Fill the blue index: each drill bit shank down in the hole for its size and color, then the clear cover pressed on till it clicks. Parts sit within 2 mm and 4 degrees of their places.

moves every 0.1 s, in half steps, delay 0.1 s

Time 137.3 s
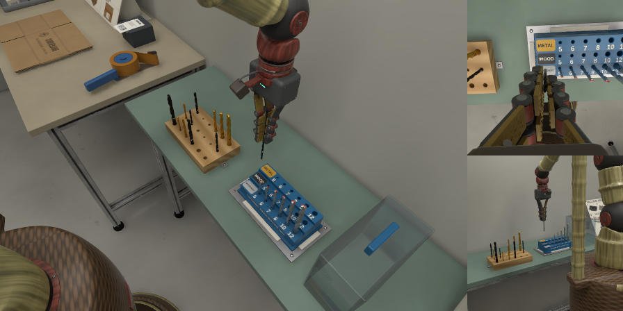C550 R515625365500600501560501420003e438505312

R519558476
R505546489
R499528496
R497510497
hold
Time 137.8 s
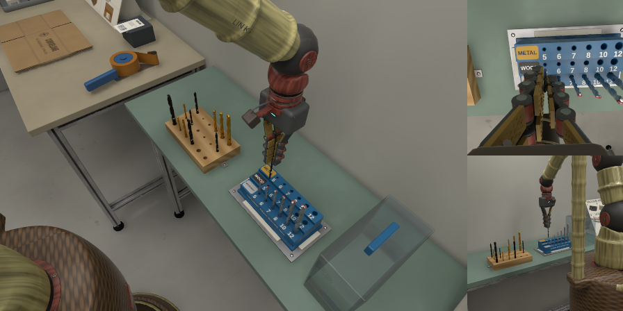C550 R519636360500600500560500420003e444509312

hold
R499498498
hold
hold
hold
R499508498
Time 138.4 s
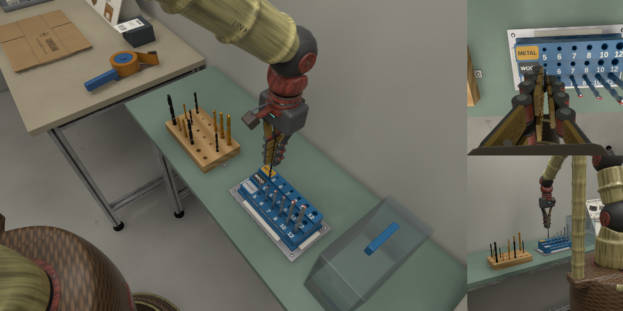C550 R519637360500600500560500420003e445509313

R499520496
R499530496
R499530498
R499528498
R497524497
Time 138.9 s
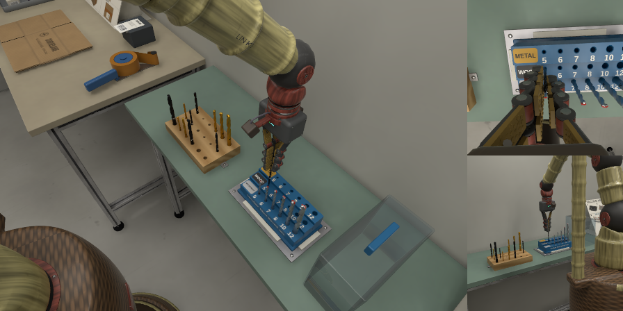C550 R519643360500600500560500420003e447512314

R499526498
R499528498
R499522498
R499512498
R499504498
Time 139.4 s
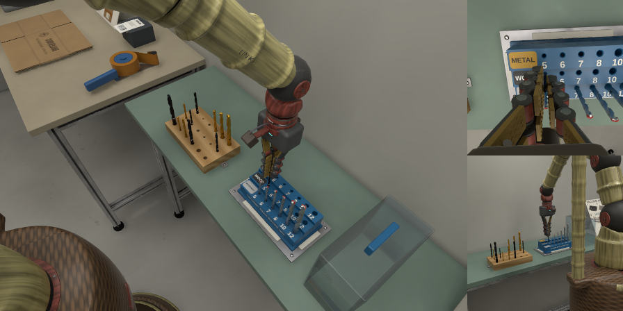C550 R519650360500600500560500420003e450515316

hold
hold
R499496498500500500510
R499498498500500500506
hold
hold
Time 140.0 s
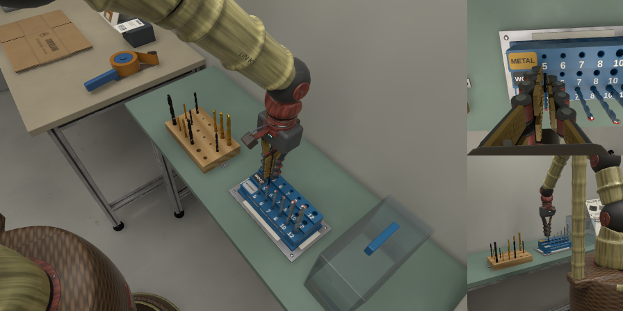C550 R519651360500600500560500420007e450515316

hold
hold
hold
hold
R499482496
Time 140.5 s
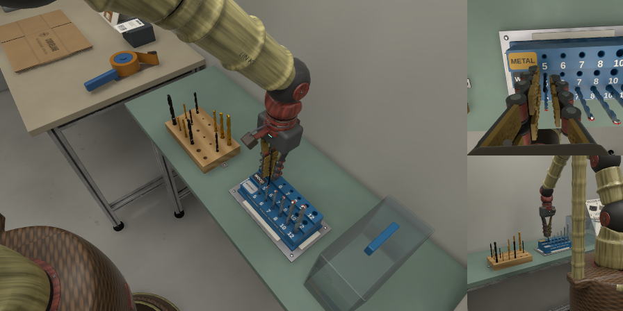C550 R519651360500600500560500420012e450515316

R499464498
R496438501
R490424507
R477430523
R461450541
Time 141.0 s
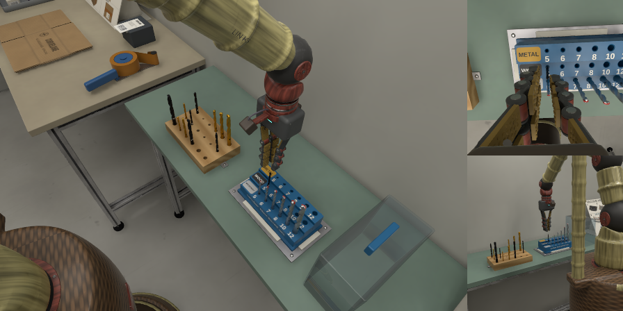C550 R518639362501600501560500420012e446511314

R443474561
R431486576
R423490582
R423490582
R423490580
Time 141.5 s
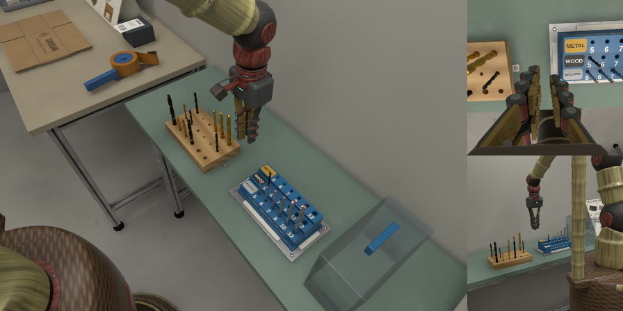C550 R502634380501600500560499420012e437508319

R423490582
R423492582
R423496582
R423500582
R423506582
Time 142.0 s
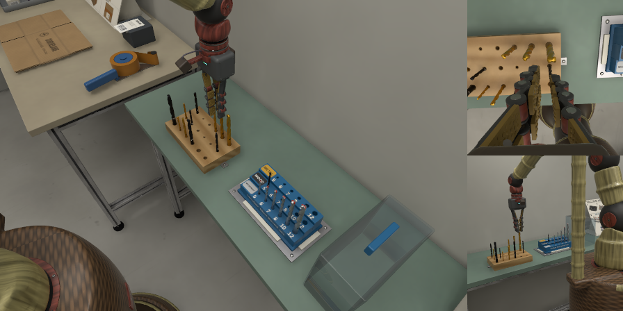C550 R483633401501600500560499420012e429508328

R425514581
R426526577
R437544567
R450560552
R471568529
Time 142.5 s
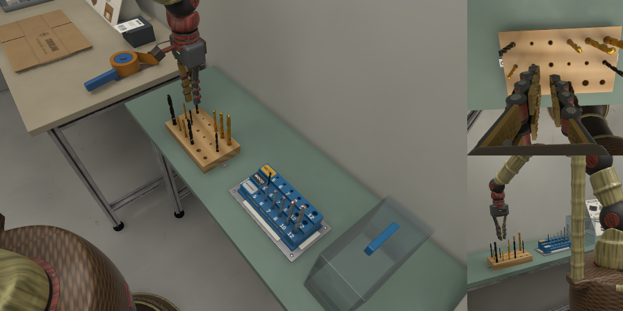C550 R465640421501600500560500420012e424514340

R487566511502500501500
R497550497
R500532494
R499512496
hold
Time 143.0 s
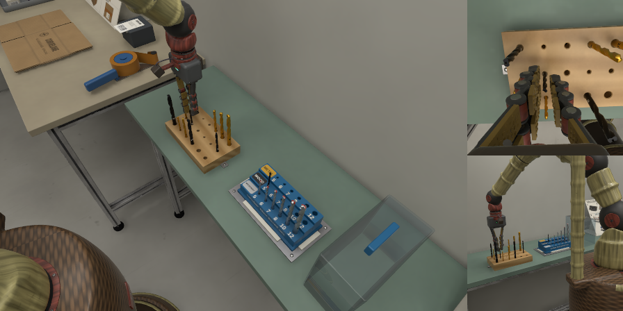C550 R462654424500600500560500420012e425521347

R499496498500500500500
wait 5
R499496498500500500488
hold
hold
hold
